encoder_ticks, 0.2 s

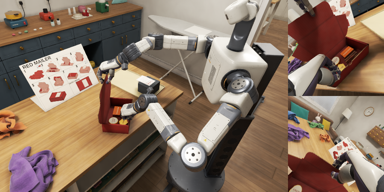R joints 86 13 -77 83 39 -85 70, 678 7 1081, 20 -1 -98, 98 -6 20, 9, tips 15 34 125, 24 58 126, 6 59 125, -10 41 66, -21 39 60. L joints 51 41 -62 111 43 -67 47, 543 93 899, -3 -13 -99, -95 32 -1, 0, tips 15 -41 124, 23 -50 125, 6 -48 122, -10 -41 60, -21 -40 55. Torso joints 706. Base. Camera 512 856 1683, -4 -77 -63, -100 1 5
3032,2197,1167,2988,2495,1083,2842,9,15,34,125,24,58,126,6,59,125,-10,41,66,-21,39,60,2630,2514,1337,3308,2534,1289,2581,0,15,-41,124,23,-50,125,6,-48,122,-10,-41,60,-21,-40,55,706,0,0,2048

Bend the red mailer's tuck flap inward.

3025,2206,1151,3022,2447,1088,2872,0,15,39,125,24,51,126,6,54,125,-10,41,66,-21,39,60,2624,2514,1334,3302,2533,1293,2580,0,16,-44,123,23,-48,124,6,-48,124,-10,-41,60,-21,-40,55,706,0,0,2048
